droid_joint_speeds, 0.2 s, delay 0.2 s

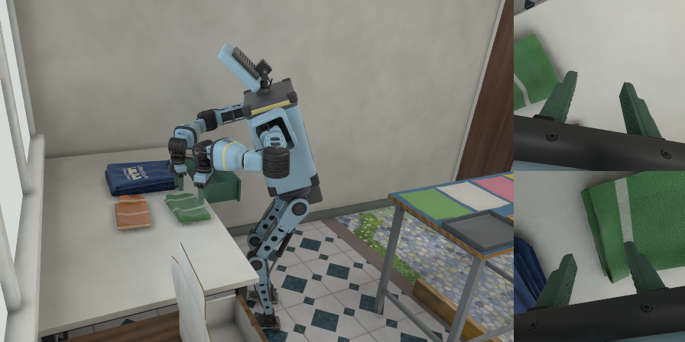R joints 96 -10 -92 64 78 -84 48, 463 123 876, -1 0 -100, -45 89 0, 55. L joints 82 97 -66 131 89 -85 25, 310 439 981, 1 1 -100, 17 99 1, 49. Torso joints 459. Base. Camera 144 1921 1769, -3 -91 -40, -100 0 6

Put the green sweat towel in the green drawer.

[0.00, 0.00, 0.00, 0.00, 0.00, 0.00, 0.00, 0.50, 0.00, 0.02, 0.00, 0.01, 0.00, 0.01, 0.00, 0.55, 0.000, 0.000, 0.000, 0.00]
